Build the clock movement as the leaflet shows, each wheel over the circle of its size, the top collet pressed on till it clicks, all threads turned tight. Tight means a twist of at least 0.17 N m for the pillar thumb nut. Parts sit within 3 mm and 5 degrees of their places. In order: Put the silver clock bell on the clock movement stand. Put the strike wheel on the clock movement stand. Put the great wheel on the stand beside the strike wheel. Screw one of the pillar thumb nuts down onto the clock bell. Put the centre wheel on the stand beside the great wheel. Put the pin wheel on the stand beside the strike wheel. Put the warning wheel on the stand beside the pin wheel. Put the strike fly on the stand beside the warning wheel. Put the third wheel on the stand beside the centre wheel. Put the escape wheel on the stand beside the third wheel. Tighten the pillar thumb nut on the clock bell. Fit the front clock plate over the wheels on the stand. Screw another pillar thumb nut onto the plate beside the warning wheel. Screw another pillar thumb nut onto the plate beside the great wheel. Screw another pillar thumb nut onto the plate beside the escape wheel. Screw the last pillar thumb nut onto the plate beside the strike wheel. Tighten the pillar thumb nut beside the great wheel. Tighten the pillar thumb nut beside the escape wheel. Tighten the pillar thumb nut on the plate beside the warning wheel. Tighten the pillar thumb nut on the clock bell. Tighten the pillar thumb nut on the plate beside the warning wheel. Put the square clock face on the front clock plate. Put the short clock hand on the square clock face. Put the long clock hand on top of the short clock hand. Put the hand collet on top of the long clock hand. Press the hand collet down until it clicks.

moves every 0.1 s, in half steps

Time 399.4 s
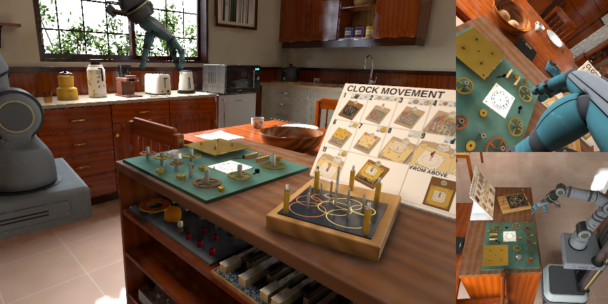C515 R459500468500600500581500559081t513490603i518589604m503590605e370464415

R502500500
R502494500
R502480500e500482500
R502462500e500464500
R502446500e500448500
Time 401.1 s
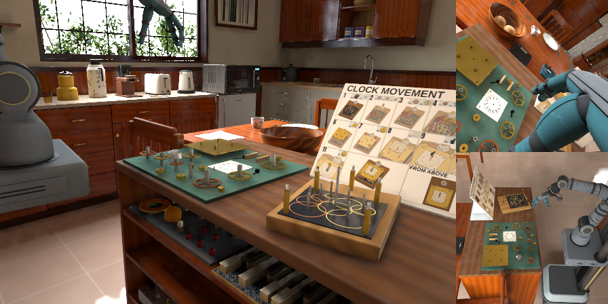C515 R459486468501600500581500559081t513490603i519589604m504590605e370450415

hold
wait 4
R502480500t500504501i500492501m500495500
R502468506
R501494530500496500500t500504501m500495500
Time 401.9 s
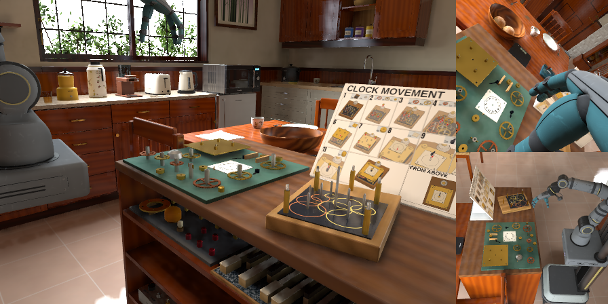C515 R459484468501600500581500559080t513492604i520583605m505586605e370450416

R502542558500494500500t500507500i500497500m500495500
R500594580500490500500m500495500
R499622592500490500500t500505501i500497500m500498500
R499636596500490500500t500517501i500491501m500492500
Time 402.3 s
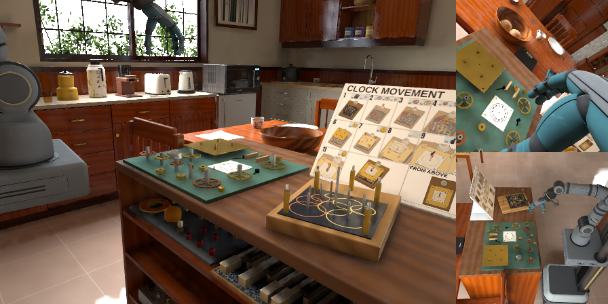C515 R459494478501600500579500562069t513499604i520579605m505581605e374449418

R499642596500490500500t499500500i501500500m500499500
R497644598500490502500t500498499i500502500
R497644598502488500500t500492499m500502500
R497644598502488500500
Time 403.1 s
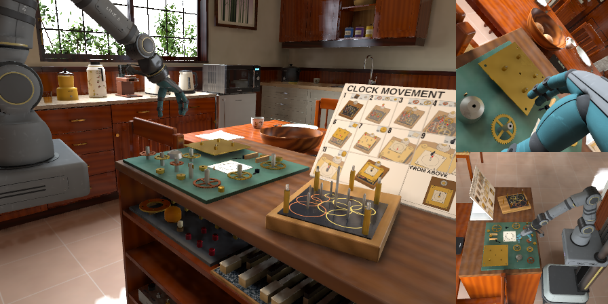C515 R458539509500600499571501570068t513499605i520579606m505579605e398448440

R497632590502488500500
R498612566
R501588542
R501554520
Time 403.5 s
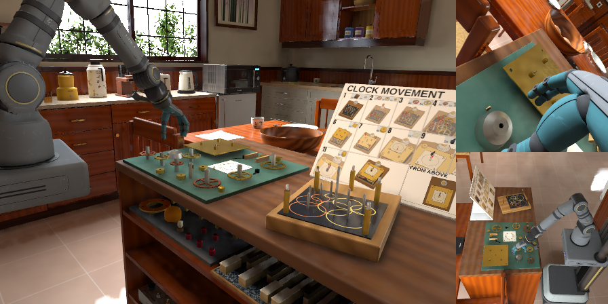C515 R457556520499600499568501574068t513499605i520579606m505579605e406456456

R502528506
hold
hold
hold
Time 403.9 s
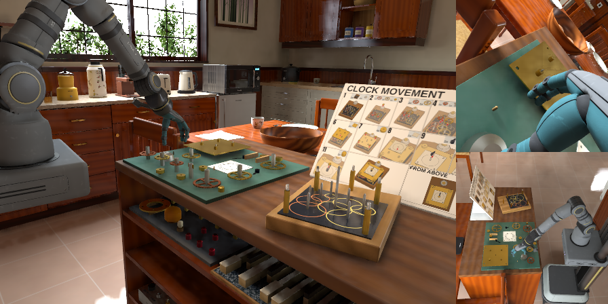C515 R457562522500600500567500574068t513499605i520579606m505579605e407458459

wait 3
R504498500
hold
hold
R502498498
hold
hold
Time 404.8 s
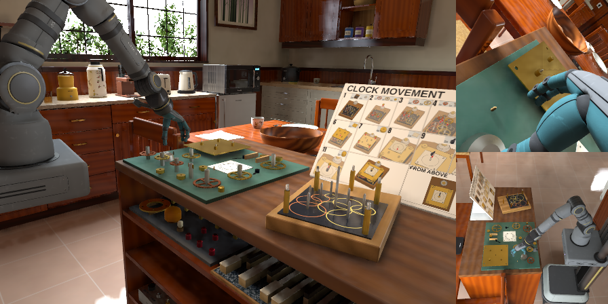C515 R457561522500600500567500574068t513499605i520579606m505579605e407458459

hold
R492506490
R483516481
R469528467
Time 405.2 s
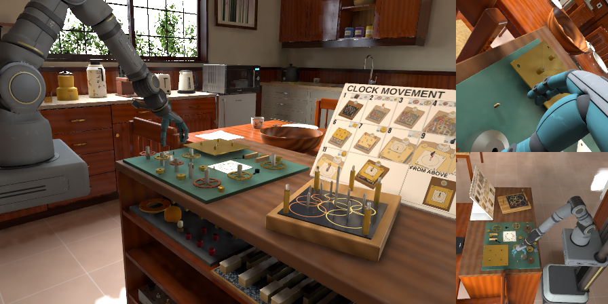C515 R456563520500600500567500574068t513499605i520579606m505579605e406458459

R461538459
R469542465
R481542475
R492540488
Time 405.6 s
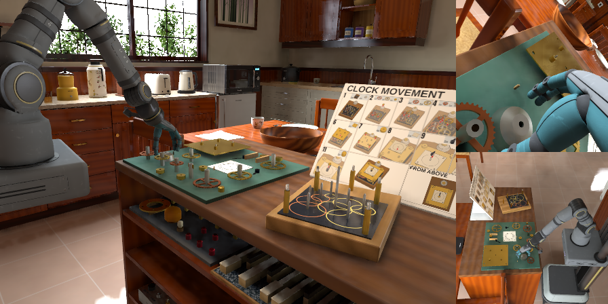C515 R451569515500600500567500574068t513499605i520579606m505579605e403458462

R498534494
R500524498500498500500
hold
hold
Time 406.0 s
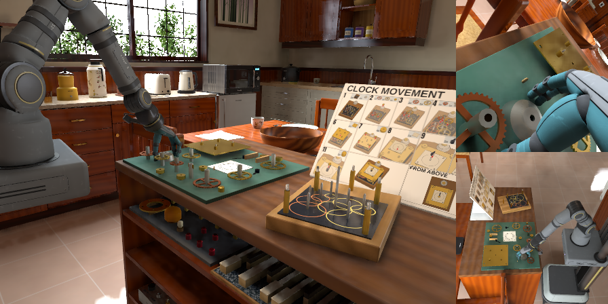C515 R451573515500600500567500574068t513499605i520579606m505579605e403460465

R500500498500500500500
hold
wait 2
R502500500t500504500i500496500m500495500
hold
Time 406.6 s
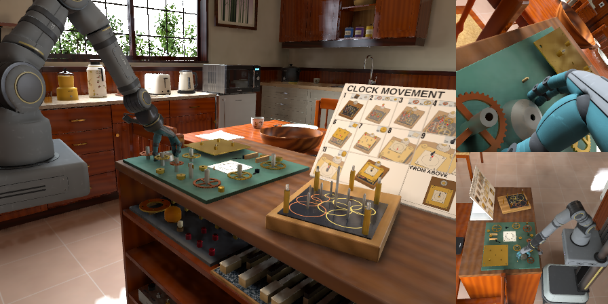C515 R451573515500600500567500574065t513500605i520577606m505578605e403460465

Rt500504500m500495500
Rt500504500i500496500m500495500
Rt500504500i500496500m500495500
Rt500504500m500495500
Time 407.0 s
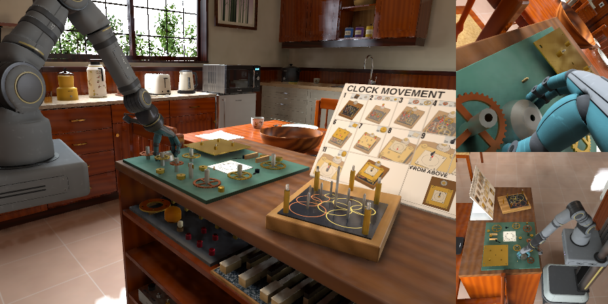C515 R451573515500600500567500574055t513505605i520573606m505572605e403460465

Rt500504500i500496500m500495500
Rt500504500i500496500m500495500
Rt500504500i500496500m500495500
Rt500504500i500496500m500495500
Rt500499500i500496500m500501500
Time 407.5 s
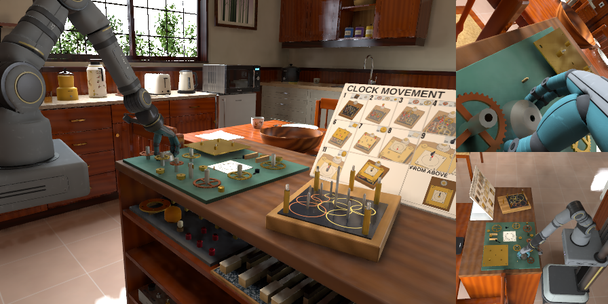C515 R451573515500600500567500574048t513508605i520568606m505567605e403460465

Rt500507500i500497500m500497500
Rt501520497i500492499m500491498
Rt502532493i499487498m500485496
Rt503533491i499485497m500484495
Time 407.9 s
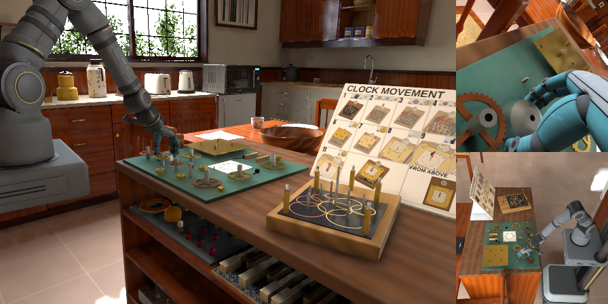C515 R451573515500600500567500574044t513511604i520567606m505567605e403460465

Rt502534491i498482497m500482495
Rm500481495
Rt502533491
Ri498483496
hold
R500498500
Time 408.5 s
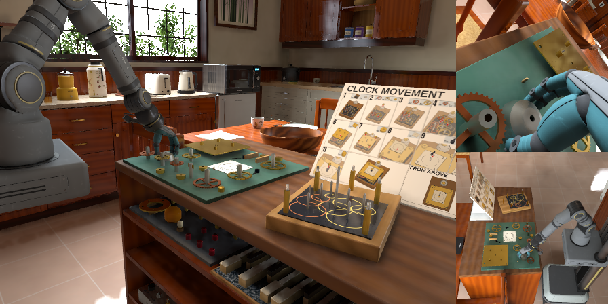C515 R451573515500600500567500574043t513510605i520566605m506566605e403460465

R500482500
R502458498
R516420498500502500500t502527494i499488498m499486496
R534390495500506500500t502525495i499489498m499487496
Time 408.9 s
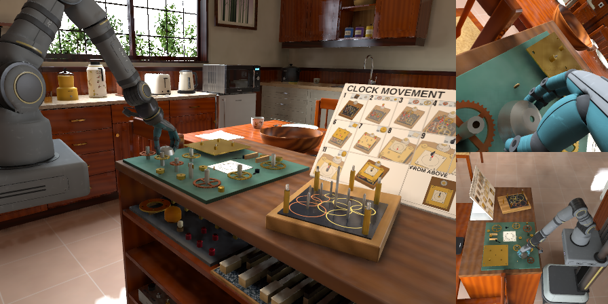C515 R452566515500600500567500574043t513510605i520566605m505566606e403458461

R574384490500512500500t502527494i499488498m499486496
R610396485500518500500t503530493i498486498m500485496
R641416482500524500500t503533491i498485497m500483495
R655430481500526500500t503534490i498484497m500482494
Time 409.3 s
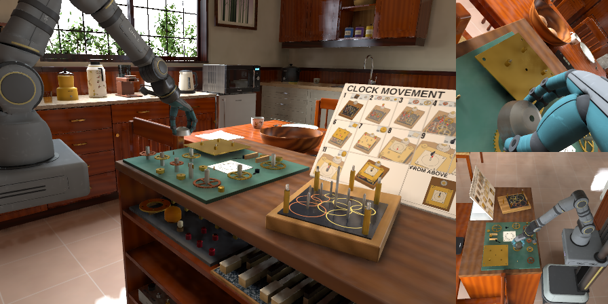C515 R465551514500600500573500569043t514510605i520566605m505566606e408454450

R655440479500526500500
R647446480502524500500
R623456484502520500500
R592468487502516500500
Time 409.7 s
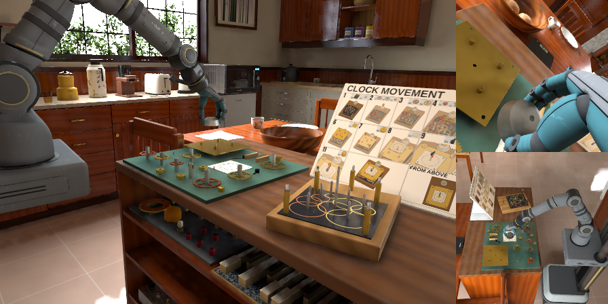C515 R490542510499600500582501557043t514511605i520566605m505566606e417457448

R556480492
R528488495500506498500
hold
hold
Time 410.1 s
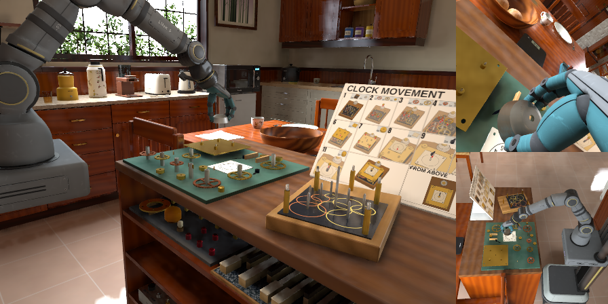C515 R495540510500600500584500554043t514511605i520566605m505566606e420459448

hold
hold
B501498500
B502491502
B504480504
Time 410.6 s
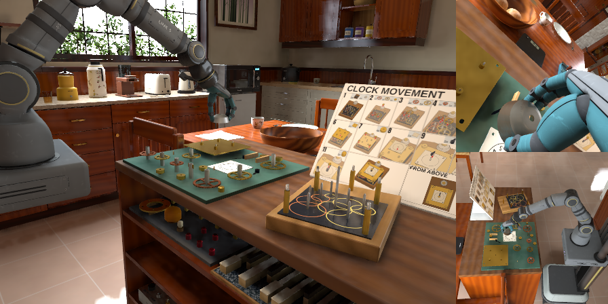C515 R496540509500600500584500554043t514511605i520566605m505566606e421459448

R504500496 B506469505
B509460507
B511451509
B512444510
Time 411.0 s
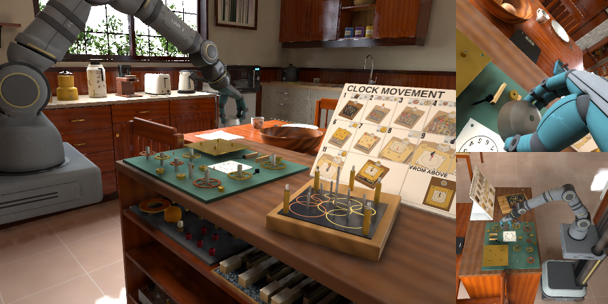C515 R506540501500600500583500556043t514511605i520566605m505566606e432459438

B513438511
B515434512
B516430512
Rt501533490 B516429512
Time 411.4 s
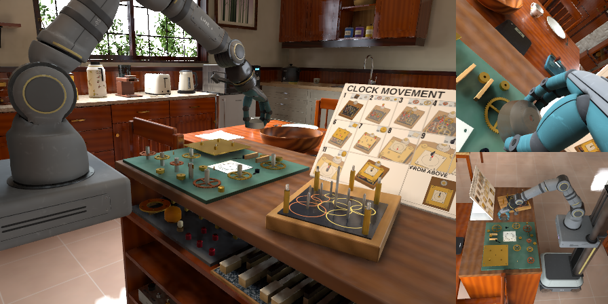C515 R521540489500600500581500558043t514511605i520566605m505566606e452459422

B515430512
B515433512
B514437511
B513442510
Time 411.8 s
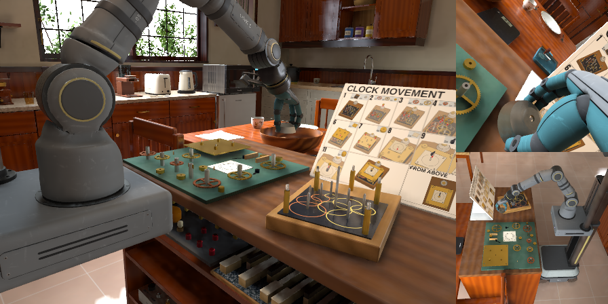C515 R543540473500600500579500561043t513511604i520566605m505566606e473459406

B511449509
B509458508
B507467506
B505477504
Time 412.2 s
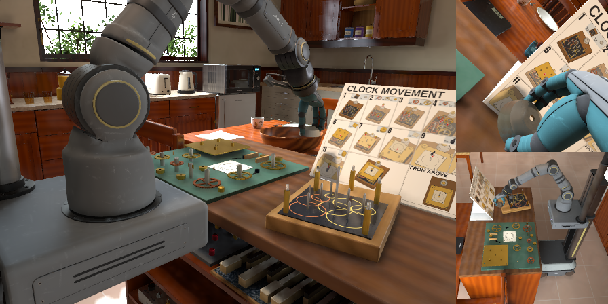C515 R556540465500600500578500563043t513511604i520566605m505566606e487459396

B502488502
hold
hold
hold
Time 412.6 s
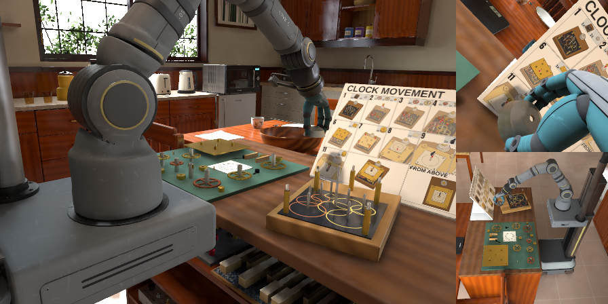C515 R557540463500600500577500563043t513511604i520566605m505566606e489459394

hold
R503498496
R508498487500504500500
R518500472500508500500
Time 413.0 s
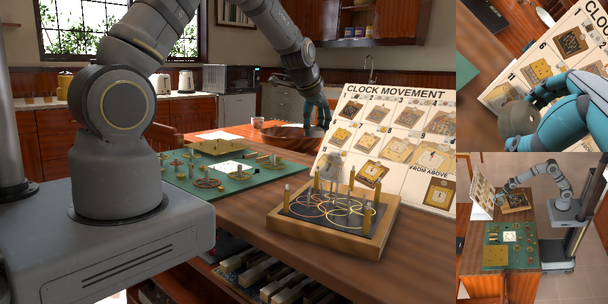C515 R558540463500600500578500563043t513511604i520566605m505566606e489459394

R534500446500514500500
R548500422500520500500
R559500401500526500500
R567500388500530500500
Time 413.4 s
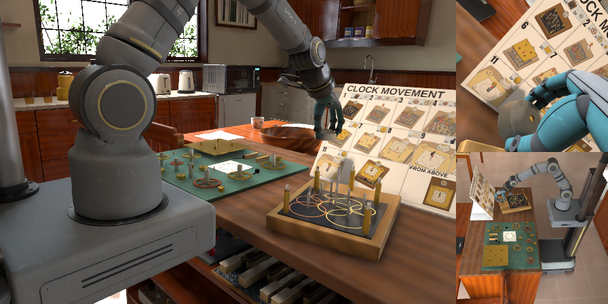C515 R564540453500600500583500556043t513511604i520566605m505566606e490458391

R564508390500530500500
R559518401500528500500
R540530431
R524538461500512502500
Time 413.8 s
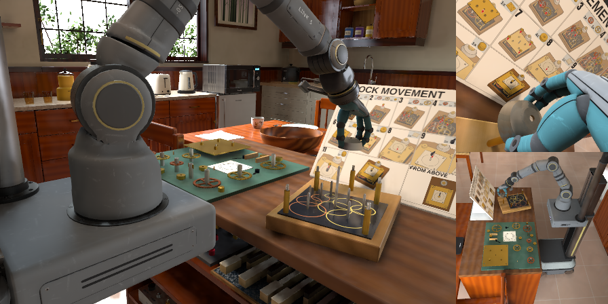C515 R573542437500600500591500542043t513511604i520566605m505566606e492458388

R510530485
R505518495500502500500
hold
hold
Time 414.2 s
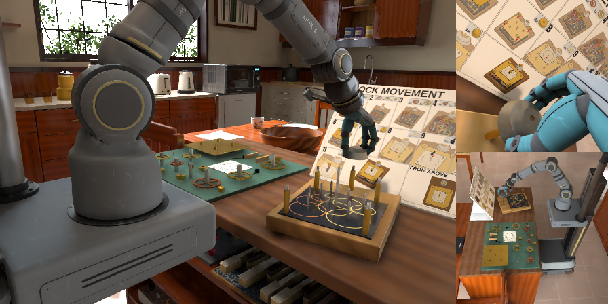C515 R575546435500600500591500540043t513511604i520566605m505566606e493459388

hold
R500514500
R498530500500500498500
R498544500
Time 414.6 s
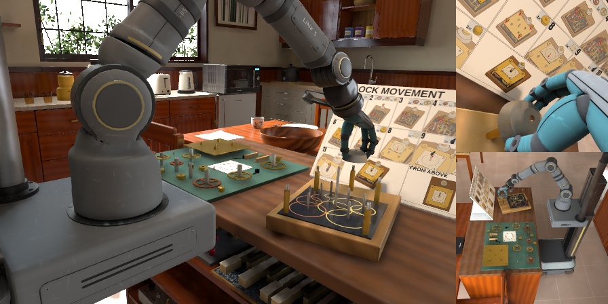C515 R575549435500600500591500540043t513511604i520566605m505566606e494460389

R498548500502500498500
R500536500
hold
hold
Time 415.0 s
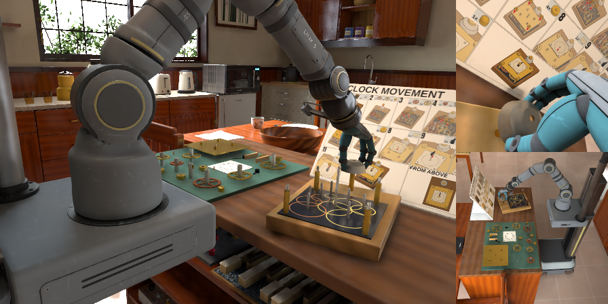C515 R574554435501600501591499540043t513511604i520566605m505566606e496462391

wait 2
R500500500
R500506500
R500510500
R500514500
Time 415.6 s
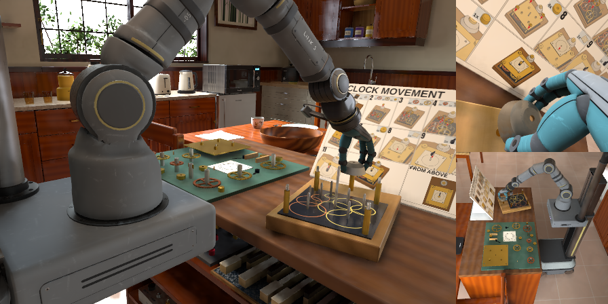C515 R574555435501600501591499540043t513511604i520566605m505566606e496462391

R500514500t503534491i498483497
R500514500
R500514500
R500514500
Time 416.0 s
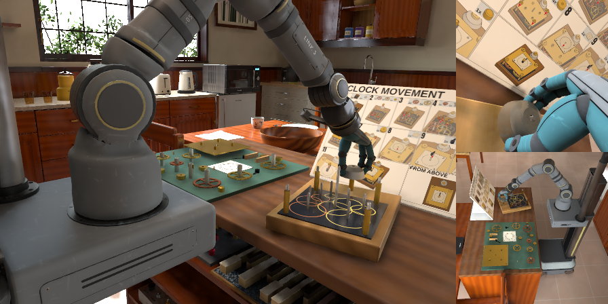C515 R574558435501600501591499540043t513510605i520566606m505566606e497463392

R500514500
R500512500
R500508498
hold
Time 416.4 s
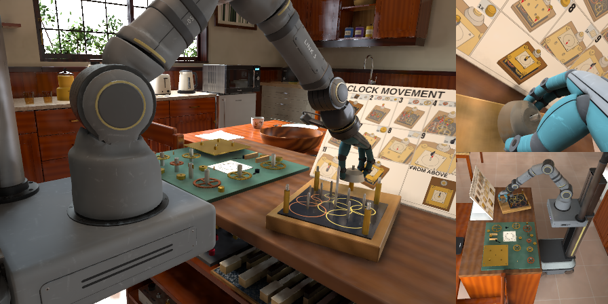C515 R574560435501600501591499540043t513510605i520566606m505566605e497464393

hold
R500502500
hold
Rt502526495i498487498m500486496
Rt501509499i499496499m500495499
Rt500499500i500501500m500501500
Rt500499500i500501500
Rt500499500i500502500m500502500
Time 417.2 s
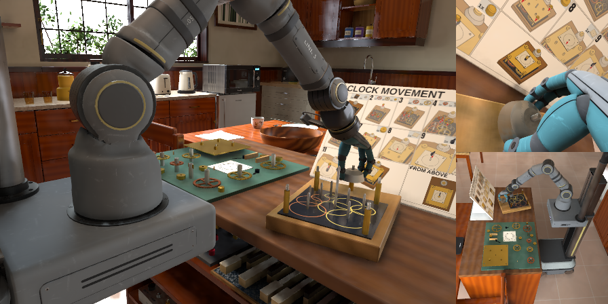C515 R574560435501600501591499540048t513508605i520568605m505568606e497464393

Rt500499500i500502500m500502500
Rt500495500i500506500m500505500
Rt500490500i500510500m500511500
Rt500492500
Rt500496500i500505500m500505500
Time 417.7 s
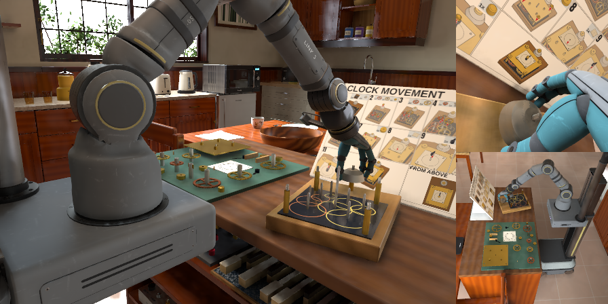C515 R574560435501600501591499540061t513501605i520575606m505575606e497464393

Rt500501500i500501500
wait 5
R500496500
R500478500
R500454500
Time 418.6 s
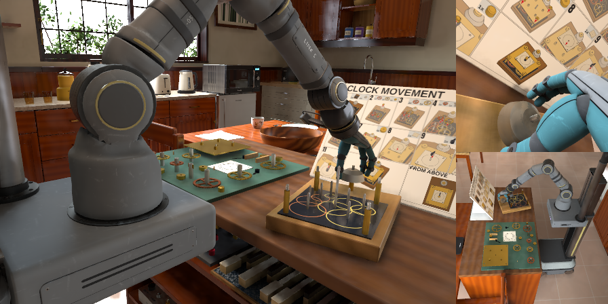C515 R574559435501600501591499540065t513501605i520578606m505578606e497464393

R500414498
R496382499500498500500
R473368506500484500500
R441376514500466500500
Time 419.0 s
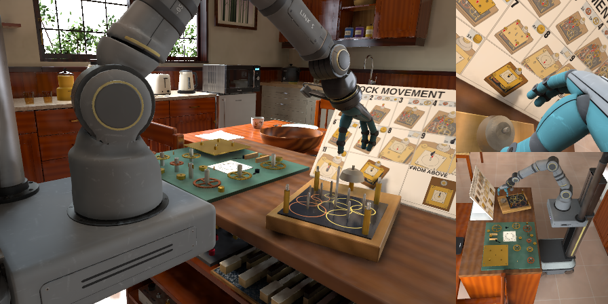C515 R573544435501600501591498542065t513501605i520578606m505578606e492458387

R400424524500444500500
R368474533500426498500
R347516539500414498500
R339536539500408498500
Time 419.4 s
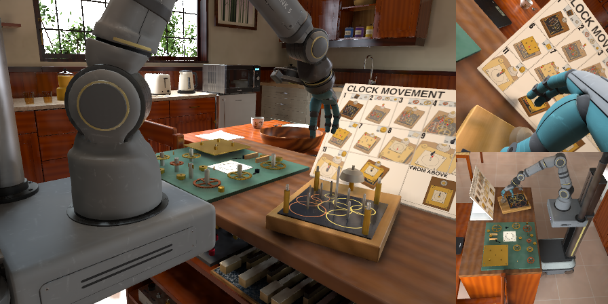C515 R552536441501600502567498574065t513501605i520578606m505578606e484452377

R337544539502406500500
R337546539502406500500
R337546539504406501500e538518447
R336546541504406501500e551526457
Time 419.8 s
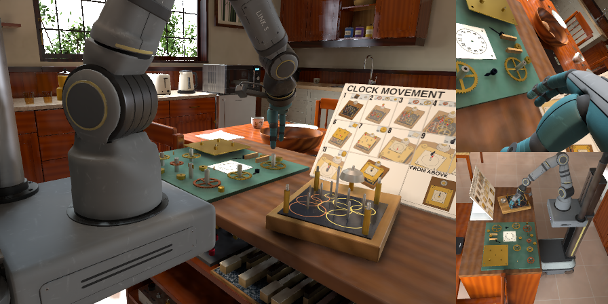C515 R530543446501600502529498596065t513501605i520578606m505578606e485452369

R334544541504406503500e561532472
R334544541502408502500e564536493
R339544537502410502500e565538513
R351544535502416502500e562540531
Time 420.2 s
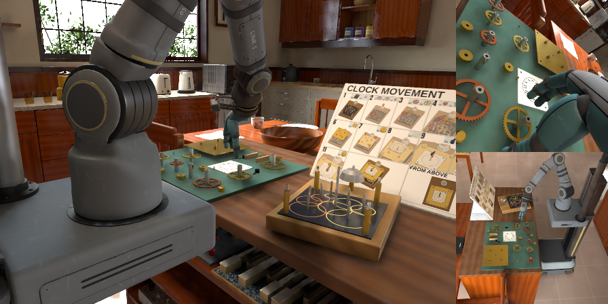C515 R501551453499600503473497596065t513501605i520578606m505578606e494457367

R387546526502434502500e555538538
R425548517502458500500
R462538509502478500500
hold
